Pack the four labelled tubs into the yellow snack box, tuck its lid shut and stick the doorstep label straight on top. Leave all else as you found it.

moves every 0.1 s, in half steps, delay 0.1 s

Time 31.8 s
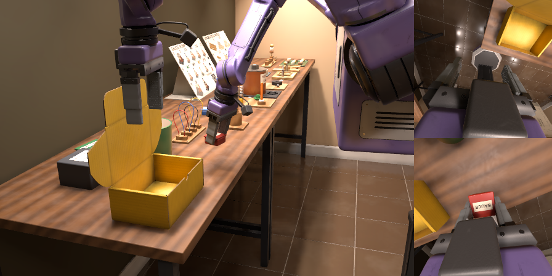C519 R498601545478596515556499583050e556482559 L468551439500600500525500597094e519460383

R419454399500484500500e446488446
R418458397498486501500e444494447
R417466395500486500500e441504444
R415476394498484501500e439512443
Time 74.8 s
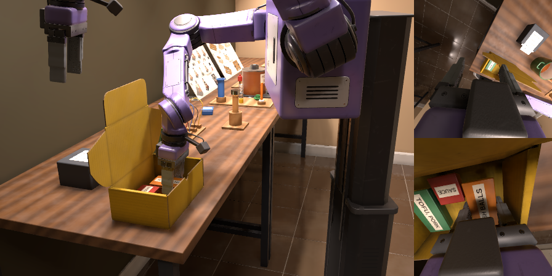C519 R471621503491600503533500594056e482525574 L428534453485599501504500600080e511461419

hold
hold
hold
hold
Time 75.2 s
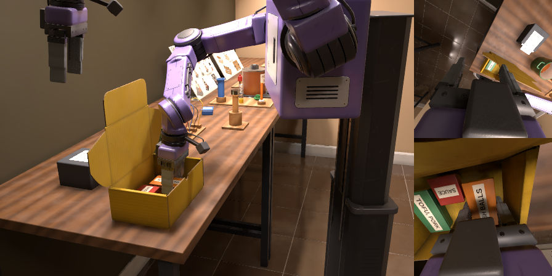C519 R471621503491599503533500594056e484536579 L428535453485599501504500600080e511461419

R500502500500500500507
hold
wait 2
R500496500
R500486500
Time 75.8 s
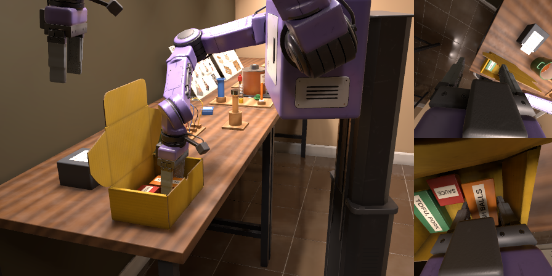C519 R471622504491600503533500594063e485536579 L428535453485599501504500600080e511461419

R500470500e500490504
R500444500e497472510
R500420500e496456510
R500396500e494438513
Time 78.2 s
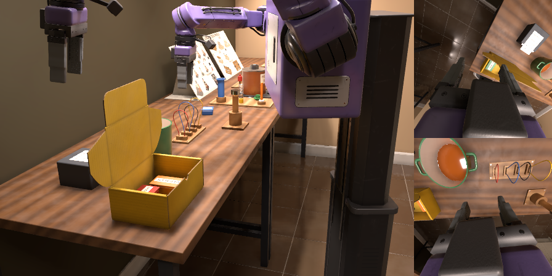C519 R478569596494600501520500598066e557522633 L428535453485599501504500600080e510461418

R511500642501496497500
R517506642501496497500
R522514642501494497500
R525520639501494497500
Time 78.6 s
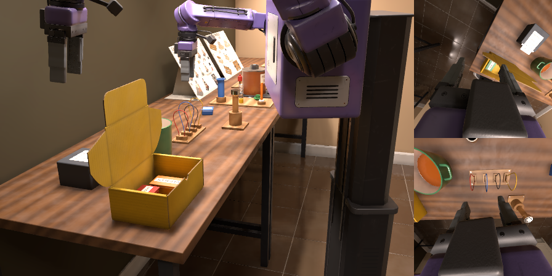C519 R479569617496600500517500598066e564524632 L428535453485599501504500600080e510461418

R527528638
R528536635501496497500
R529544633503494497500
R528552631
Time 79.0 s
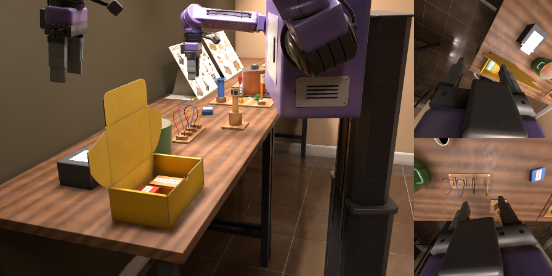C519 R484574643497600500514501599066e569526631 L428535453485599501504500600080e510461418

R527556629502494499500
R529562626502494499500
R528564624501494497500
R529568622
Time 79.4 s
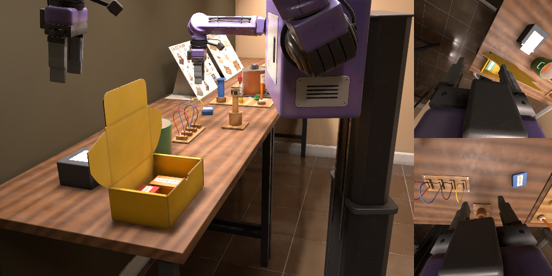C519 R489584665498600499510501599066e566526631 L428535453485599501504500600080e510461418

R526568621501496497500
R527568616502496499500
R523562607504494499500
R521548584
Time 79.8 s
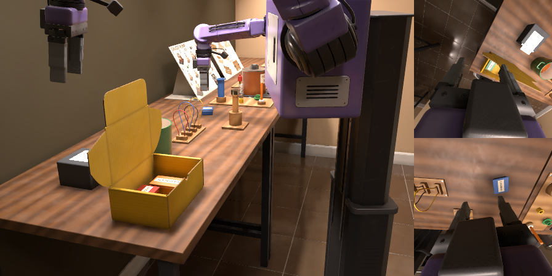C519 R493594683499600498508502600066e559525633 L428535453485599501504500600080e510461418

R513530559
R507514534
hold
hold
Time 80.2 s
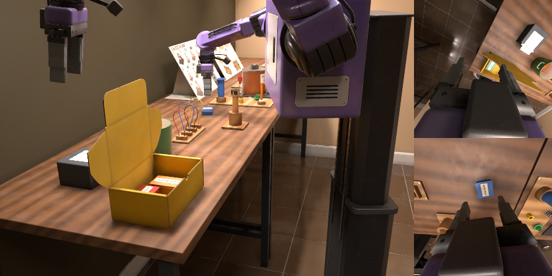C519 R496601695500600500506500600066e548522633 L428535453485599501504500600080e510461418

hold
R501516502
R499534503
R500560504
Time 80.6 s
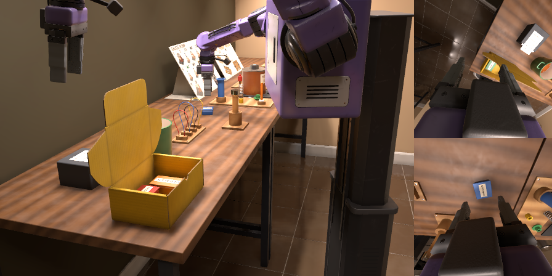C519 R496602695500600500506500600066e547522633 L428535453485599501504500600080e510461418

R498578505
R500584504
R499580503500500500497
R500560500
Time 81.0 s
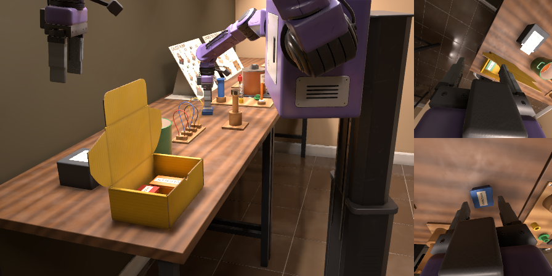C519 R496615696500600500506500600064e538525631 L428535453485599501504500600080e510461418

R500540500500500500497
R500520500
R500508500503500501497
hold
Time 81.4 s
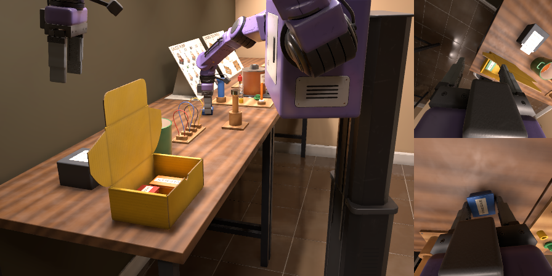C519 R496622696500600500506500600056e531531629 L428535453485599501504500600080e510461418

R500498500500500500497
hold
R500500500500500500497
R500500500
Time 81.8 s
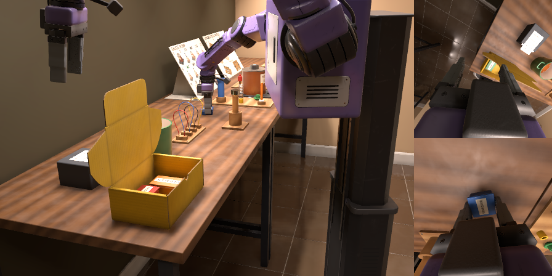C519 R496622696500600500506500600051e532531629 L428535453485599501504500600080e510461418

R500500500500500500497
hold
hold
hold
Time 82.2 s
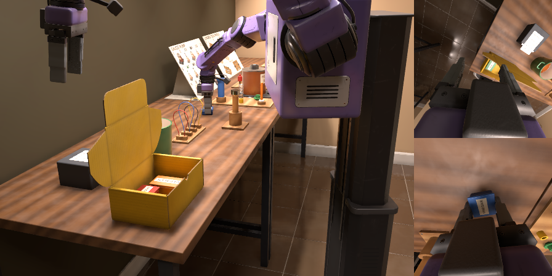C519 R496622696500600500506500600051e531531629 L428535453485599501504500600080e510461418

R500488500
R502472499
R502444495500498500500
R500424485500494500500
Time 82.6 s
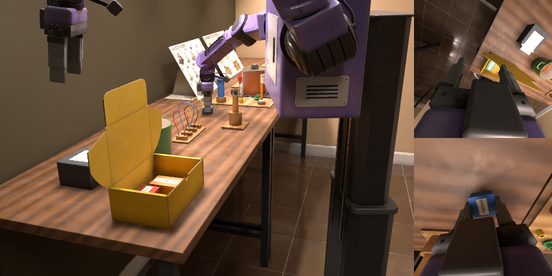C519 R496620696500600500506500600051e533529629 L428535453485599501504500600080e510461418

R498410456498488501500
R492406430498482501500e633502516
R484406412500480500500e627524501
R484404405503478501500e600526497
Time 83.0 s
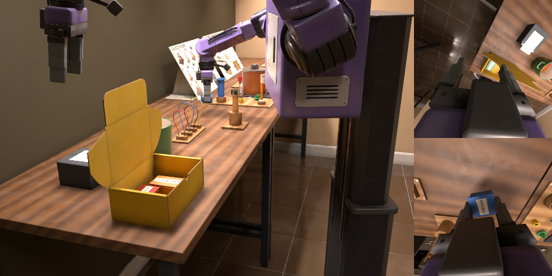C519 R495603686500600499497501600051e555525633 L428535453485599501504500600080e510461418

R484408401502478499500e578520491
R486414394502478499500
R486418389499478498500
R487424385499478498500
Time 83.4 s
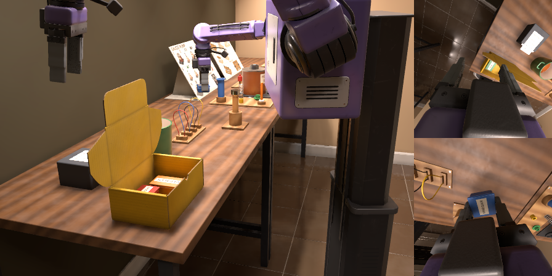C519 R492588668499600501484499599051e568528631 L428535453486599501503500600080e510461418

R486430383497478499500
R484434379497478499500
R484438377497478499500
R483444376497478499500
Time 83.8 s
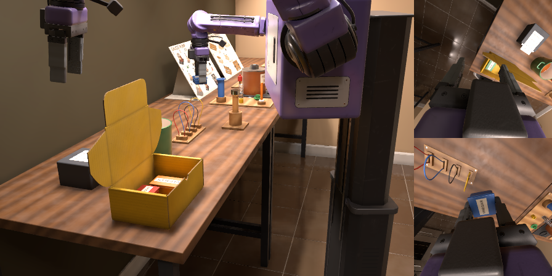C519 R489577650499600501473498596051e571528630 L428535453485599501504500600080e510461418

R483450371497478497500
R483456369497476497500
R484464367497476497500
R483470365497476499500
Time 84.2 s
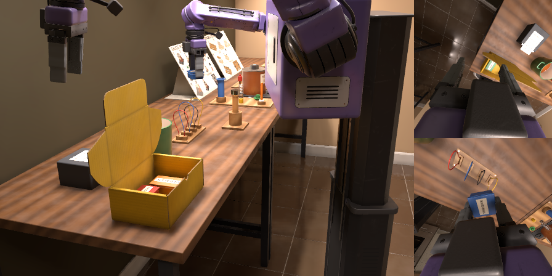C519 R486568629499600501461499592051e570526631 L428535453485599501504500600080e510461418

R484478362497478499500
R486484361497478499500
R490492360497478499500
R492498361497476497500
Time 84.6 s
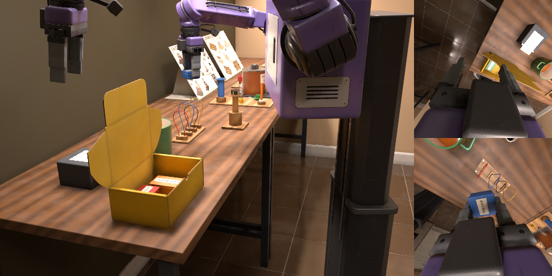C519 R482564603499600501447498585051e560522633 L428535453485599501504500600080e510461418

R496504360497476497500
R500506360497478497500
R504510359497478499500
R507514360497478499500
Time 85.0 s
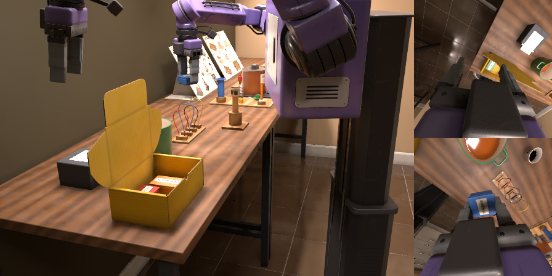C519 R481565580499600501437499577051e546518633 L428535453485599501504500600080e510461418

R509520361497476499500
R509524361497476499500
R507528361497478499500
R504532363499478498500e367480436
